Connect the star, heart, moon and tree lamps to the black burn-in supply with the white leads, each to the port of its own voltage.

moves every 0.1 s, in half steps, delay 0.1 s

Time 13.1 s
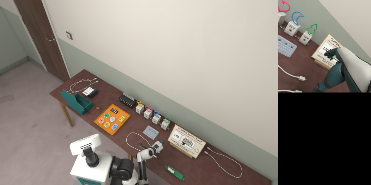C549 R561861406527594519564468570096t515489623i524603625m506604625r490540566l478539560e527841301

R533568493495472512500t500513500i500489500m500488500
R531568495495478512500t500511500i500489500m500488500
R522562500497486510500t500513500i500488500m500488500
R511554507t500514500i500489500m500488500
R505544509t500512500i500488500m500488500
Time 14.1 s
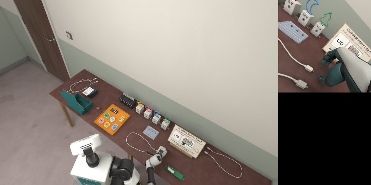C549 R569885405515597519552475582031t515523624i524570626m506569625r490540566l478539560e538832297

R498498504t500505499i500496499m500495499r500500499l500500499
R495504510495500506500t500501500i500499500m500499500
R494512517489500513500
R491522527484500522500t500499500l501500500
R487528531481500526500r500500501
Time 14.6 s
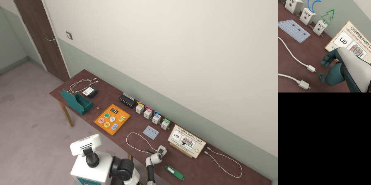C549 R568887407508599514553484583025t515526624i524567626m506567625r490540565l478539559e538834300

R487530527484500520500
R490530521491500513500
R493528511495500508500
R496526504
R496522502
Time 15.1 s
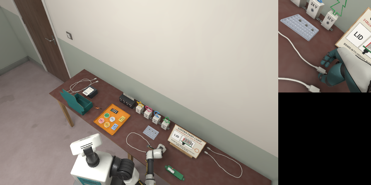C549 R566895412494600504554500584025t515527624i524567626m506567625r490540566l479539559e534841312

R498516502
hold
R498506498i500501500
Rm501502501
hold
Rt500504501i500495500m501497501
Rm500497501
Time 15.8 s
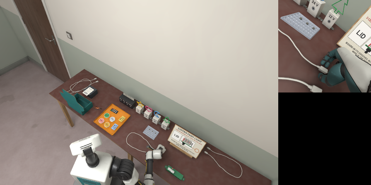C549 R565898412494600504554499584025t515527624i524567626m506566624r490540566l479539559e532842313

Rt500504500i500494500m500496501
Rt500507499i500494499m500495500
Rt500507499i500494500m500495500
R498506500i500495500
Rt500505500i500495500m500496500
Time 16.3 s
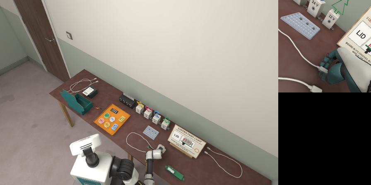C549 R565898412494600504554500584014t515531624i524559625m507561625r490540566l479539559e532842313

Rt500501500i500499500m500496501
Rm500496501
Rt500506499i499496499m500499500
Rt501515496i499493498m499497498r500501498l500500498
Rt502522492i498490496m499495496r500500497
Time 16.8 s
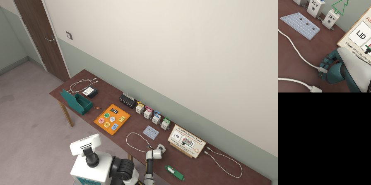C549 R565898413494600504554499584011t515531625i524557626m507556625r490540566l479539559e532842313

Rt502523492i498490496m499493496l501500497
Ri497489496m500492496r500500497
Rr500500497l501501498
Rl500500498
Rr500500497l500500498
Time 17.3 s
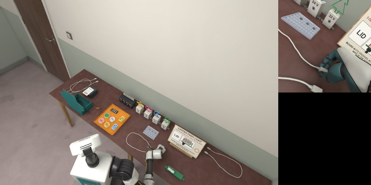C549 R565898412494600504554500584008t515534624i523556626m507557624r490540562l479539556e532842313

R500502498
R500486500r500501497l500501498
R498466500
R494460501500486500500
R492470501500468500500r500501498l500501498
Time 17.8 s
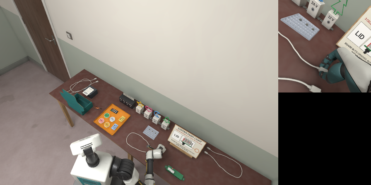C549 R565895412494600504554500584008t514534624i523556626m507557624r490540559l479540553e533841312

R494484501500454500500
R494490501500446500500
R496494502500442500500t503521492i498488495r499501499l500501499
R496494502500442500500
R494494503500444500500
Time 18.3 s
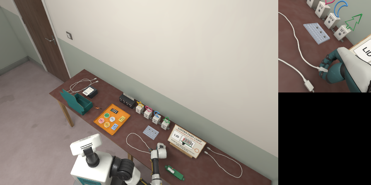C549 R564891412493600501514500599008t514534624i523556626m507557624r490541557l478541551e546831310

R492496503500446500500
R494496501500446500500
R494496501500444500500
R492496503500442502500
R491498505500440502500
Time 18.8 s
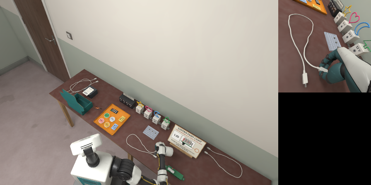C549 R563891412494600497463500593008t514534624i524556626m507557624r490542556l478542551e554826317

R493498505500438500500
R495498506500438500500
R495498506500438500500
R497498510500442500500
R505502527500456500500
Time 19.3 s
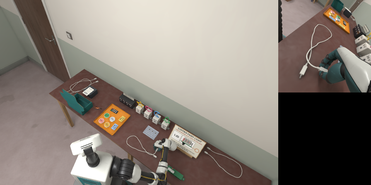C549 R562891413496600495418500557007t514534624i524556626m507557624r490542556l478542551e551831334

R511506545500472500500
R514512556498486498500
R515518552
R509524531
R503524508
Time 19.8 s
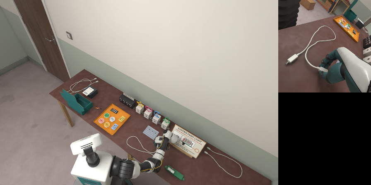C549 R565895425497600493406500535007t514534624i524556626m507557624r490542556l478542551e543831361

R498512498
Rt504521493r500501499
R498498498
hold
hold
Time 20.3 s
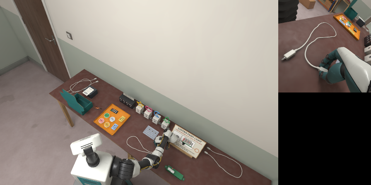C549 R565898426498600493407500536008t515534624i524556626m507557624r490542556l478542551e542830365

Rt503516495i498491497m499494498
Rt501506498i499497499m500498499
Rt500499500i500501500m500501500
Rt500497500i500503500m500503500
Rt500495500i500505500m500505500
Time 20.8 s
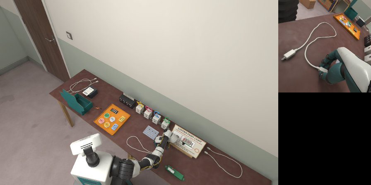C549 R565898426498600493407500536010t515532625i524557626m507558625r490543555l478542551e542830365

Rt500491499i500513499m500511500r500499504l500498503
Ri500513499l500499503
Rt500493500i500512499m500507501r500498507l501498506
R498494498t500499500i500503500m500504501r500499504l501499503
R498480498t500502501i500498501m499504502r500500502l501498504
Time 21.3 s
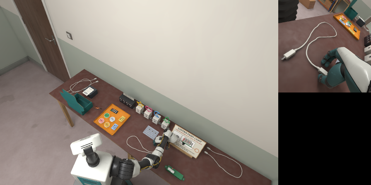C549 R565898426498600493407500536031t515523624i524571625m507567624r490541561l478540555e542830365

R498464502t500503500r500500502l501499503
R501450508t500503500i500497500m500498500r500500502
R503444514
R506448519r500500502l500500501
R506460517
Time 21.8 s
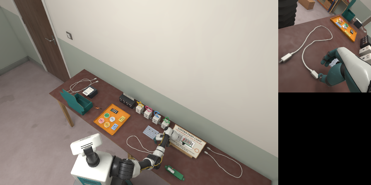C549 R566888429498600493407500536027t515526624i524567625m506568625r490541564l479539559e544829364

R503476510
Rr500500501
hold
hold
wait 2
R496496496
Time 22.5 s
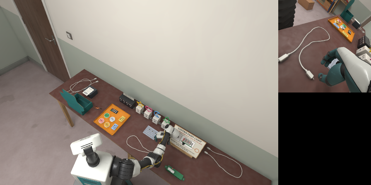C549 R567884431498600493407500536026t515526624i524567625m506568625r490541566l479539559e545827367

hold
hold
hold
R496494498492508497500
R494494497483520492500
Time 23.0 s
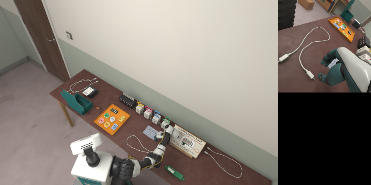C549 R567884431498600492407501537026t515526624i524567625m507568625r490541566l479539559e545827366

R492494497475532485500
R492494495470540481500
R492494495470546481500
R494492495472548479500
R494492495474550479500
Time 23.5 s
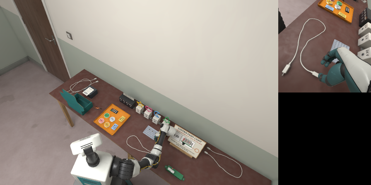C549 R566883429505594467427526563026t515526624i524567625m506568625r490541566l479539559e541830366

R495494493476552479500
R495494493480554478500
R495494493484554478500
R495494493486554478500
R495494491488554477500
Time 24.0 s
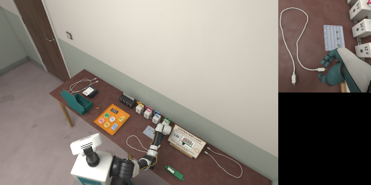C549 R566882427501585447473551582026t515526624i524567625m507568625r490541566l479539559e536835365

R497492492490556477500
R497494492492556477500
R497494490496556477500
R497492490498556478500
R495494489500556478500
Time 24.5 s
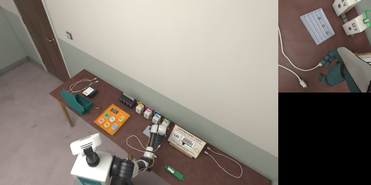C549 R565881425489582445529556578026t515526624i524567625m507568625r490541566l479539559e530839362

R495492489502556478500
R495492489504556478500
R495492489506556479500
R495494487508556479500
R495494487510556477500
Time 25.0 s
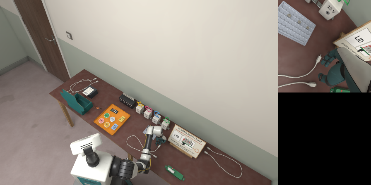C549 R564880422479588457575543551026t515526624i524567625m507568625r490541566l479539559e525843359

R495494487512554477500
R495492489514554477500
R493494489516554480500
R493494487516554480500
R493496487518554478500
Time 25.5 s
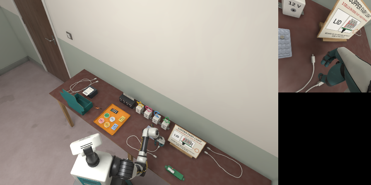C549 R563879420482596481597520509026t515526624i524567625m507568625r490541566l479539559e518847355

R493496487520552478500
R491496487522552480500
R491498487522552478500
R491500489524550478500
R491502487524550478500
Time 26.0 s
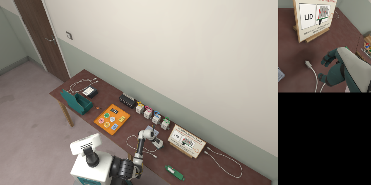C549 R562879418499600507593503462026t515526624i524567625m507568625r490541566l479539559e511850352

R491506487524544480500
R491512487520536484500
R499528494511522489500
R502538502
R502526502502500500500
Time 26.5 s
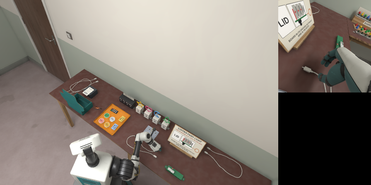C549 R562884416518596521576500435026t515526624i524567625m507568625r490541566l479539559e504852349

hold
hold
hold
R507504511491500505500
R516514524483500512500
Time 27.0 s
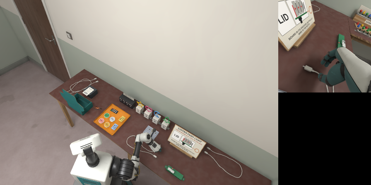C549 R562887416517596521576501436026t515526624i524567625m507568625r490541566l479539559e504852349

R523520533478500518500
R523526531478500518500
R516530522487500511500
R507534511
R500526502
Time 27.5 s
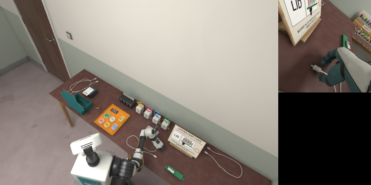C549 R567895423504600505576500435026t515526624i524567625m507568625r490541566l479539559e511846364

R498516500
R498508500
hold
hold
Rt500504500i500496500m500496500
hold
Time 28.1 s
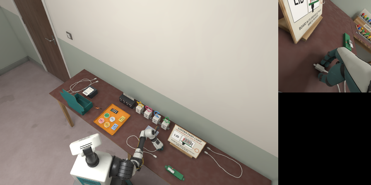C549 R568898423505600505576500435026t515527624i524567625m506567625r490541566l479539559e511846365

Ri500496500m500496501
Rt501505500i500496500m500496501
Rt501505500i500496500m500496501
R496504498t501504500i500496500m500496500
Rt500505500i500495500m500496500
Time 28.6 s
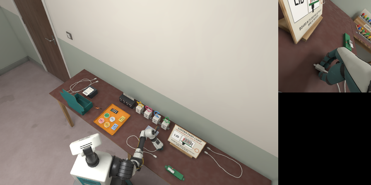C549 R568898423505600505576500435017t515530624i524562625m506562625r490541566l479539559e511846365

Ri500496500m500496500
Rt500502500i499500500m500496501
Rt500499500i500501500m500496501
Rt500502499i500498499m500501500
Rt501512496i499493498m500497498r500500499l500500499
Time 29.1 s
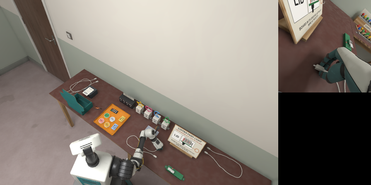C549 R568898423505600505576500435010t515533625i523559626m506557625r490541566l479539559e511846365

Rt502523492i498488496m499494496r500500497l501500497
Rt503527489i497487495m499490495
Rt503525490i498487495m499490495r500500497
Rr500500497l501501497
hold
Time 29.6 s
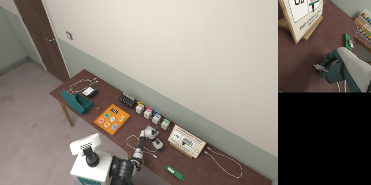C549 R568898423505600506576500435006t515536624i523558625m506557624r490540563l479539557e511846365

Rr500500497
Rr500501497l500500498
R496494498
R496478498
R498460498502498500500r500501498l500501498
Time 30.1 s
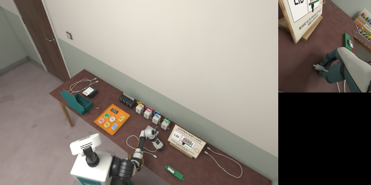C549 R567898423504600505576500435006t515536624i525558625m506557624r490541559l479540553e511846364

R500448496504498498500
R503446486508496497500
R509444473517490492500r499501499l500501499
R515448455519484488500
R520456442518482486500
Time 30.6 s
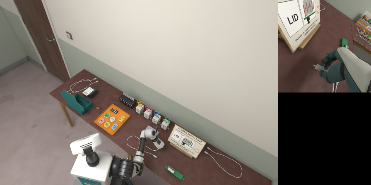C549 R569884419508599515580503440006t515536624i525558625m506557624r490542557l478541551e512848357

R518466444513484487500
R513476455507486491500
R507486475503490494500
hold
hold
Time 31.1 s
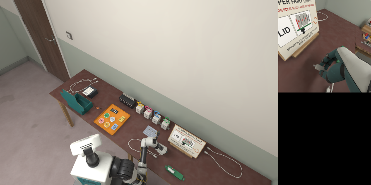C549 R574878408514596525587500451006t515536624i525558625m506557624r490543556l478541551e518850335

R498498502
hold
hold
hold
R500498500
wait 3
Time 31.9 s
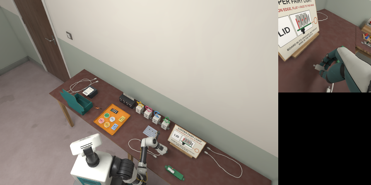C549 R574878408514596525587500451006t515536624i525558625m506557624r490543556l478541551e519850335

B502501504
B506505515
B512510530
B518515545
B522518557
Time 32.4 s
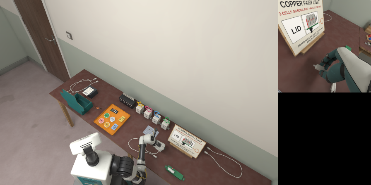C549 R567878419512596526590500457006t515536624i525558625m506557624r490543556l478541551e517850341

B525521565
B527522569
B526522568
B524521564
B520517554
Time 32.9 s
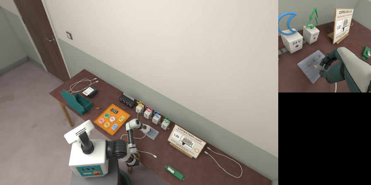C549 R533878463506596528598500480006t515536624i525558625m506557624r490543556l478541551e505850373

R500496496502500500500 B516513542
B511509528
B505504512
hold
hold
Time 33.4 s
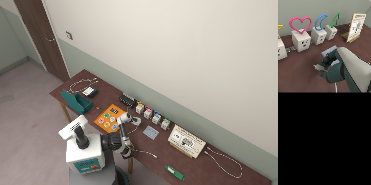C549 R514878479502596528600500491006t515536624i525558625m506557624r490543556l478541551e495850389

hold
hold
hold
R504500504503504508500
R514502505508510521500
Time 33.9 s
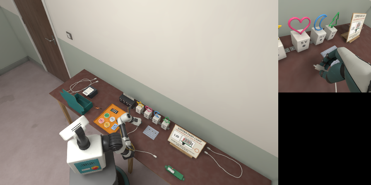C549 R515878479501596529600501491006t515536624i525558625m506557624r490543556l478541551e495850389

R521504506511514529500
R525506509510518535500
R525506511508522539500
R525506511506524541500
R521508510502528540500
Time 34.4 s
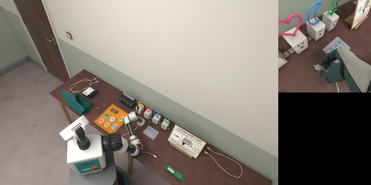C549 R521881482478589539591533476006t515536624i525558625m506557624r490543556l478541551e513843389

R519510510500530538500
R519516514499524528500
R520526516498512516500
R518532520499504506500
R512532517
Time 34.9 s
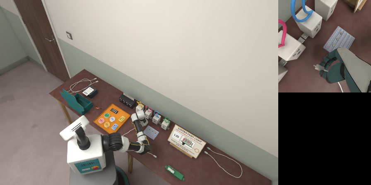C549 R527886486464582544574554459006t515536624i525558625m506557624r490543556l478541551e526833393

R505520509
hold
hold
hold
R498498500
R498498502500502500500
